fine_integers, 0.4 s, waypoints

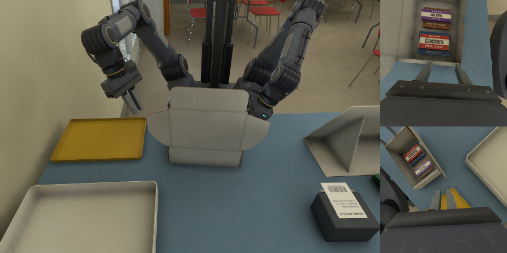R 543 -241 216, 5 35 -93, 88 -46 -12, 13. L 436 111 92, 2 -45 -89, -100 -3 0, 60. Base. Camera 1157 -13 665, -77 -7 -63, -11 99 1
54271,-24112,21574,-24490,-14372,-3318,1284,43593,11131,9176,19955,-19282,4828,5980,0,0,0

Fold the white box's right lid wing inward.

59734,-20692,17460,-22276,-16123,-3497,471,43616,11174,7736,20082,-19392,4656,5963,7,-3,0
